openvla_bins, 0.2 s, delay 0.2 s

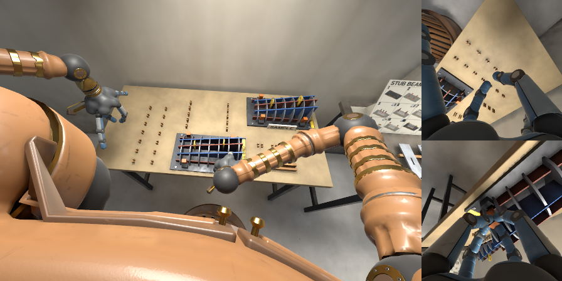R 97 122 810, 18 -1 98, 0 -100 -1, 11, tips 0 -8 177, 17 0 177, 0 23 178, -18 0 177. L -433 -96 790, 0 47 88, -100 -7 4, 13, tips 0 17 179, 146 0 158, 0 -16 178, -146 0 157. Base. Head 17 62. Camera 867, 0 -47 -88

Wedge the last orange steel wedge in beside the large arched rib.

128 129 131 128 128 128 0 128 128 128 128 128 128 128 128 128 128 128 128 128 128 128 128 128 128 17 128 128 128 128 128 128 128 128 128 128 128 128 128 128 128 128 128
